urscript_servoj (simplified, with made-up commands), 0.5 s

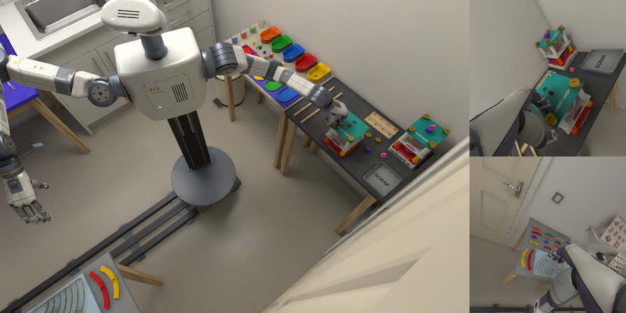R joints 41 123 -40 119 109 -46 8, 390 -487 404, 0 0 -100, 100 0 0, 96, tips 15 -12 123, 21 106 124, 4 106 125, -13 107 122, -28 104 102. L joints -26 42 44 111 17 -94 63, 295 655 164, 1 -1 -100, -9 -100 1, 31, tips 15 -24 124, 24 -69 125, 7 -69 125, -10 -40 66, -21 -39 60. Torso joints 789. Base. Camera 891 60 1276, -46 9 -88, 30 95 -6
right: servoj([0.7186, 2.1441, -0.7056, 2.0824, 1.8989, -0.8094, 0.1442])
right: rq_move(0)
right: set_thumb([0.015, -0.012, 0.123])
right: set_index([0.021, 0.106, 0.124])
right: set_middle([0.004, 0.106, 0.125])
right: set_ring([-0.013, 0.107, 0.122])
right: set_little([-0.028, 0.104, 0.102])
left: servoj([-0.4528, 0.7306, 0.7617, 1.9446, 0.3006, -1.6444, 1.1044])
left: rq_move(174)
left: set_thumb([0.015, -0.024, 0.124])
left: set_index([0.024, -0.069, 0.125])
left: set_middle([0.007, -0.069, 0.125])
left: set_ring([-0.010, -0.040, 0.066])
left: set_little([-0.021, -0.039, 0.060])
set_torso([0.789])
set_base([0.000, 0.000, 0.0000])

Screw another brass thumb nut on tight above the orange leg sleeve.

right: servoj([0.7211, 2.1454, -0.7069, 2.0831, 1.9009, -0.8095, 0.1429])
left: servoj([-0.3925, 0.7503, 0.7094, 1.9159, 0.2437, -1.7533, 1.2229])
left: rq_move(209)
left: set_thumb([0.015, -0.026, 0.124])
left: set_index([0.024, -0.059, 0.126])
left: set_middle([0.007, -0.059, 0.125])
set_base([0.000, 0.000, -0.0002])
